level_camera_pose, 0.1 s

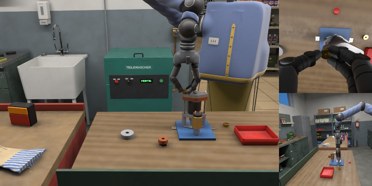R 198 374 1073, 0 100 -1, 100 0 -5, 13, tips 0 -21 176, 15 15 177, -15 15 178. Base. Camera 578, -1 34 94, 100 2 0
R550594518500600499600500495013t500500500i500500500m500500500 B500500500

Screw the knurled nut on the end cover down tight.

R550593518500600499588500453000t500522491i500485494m500483493
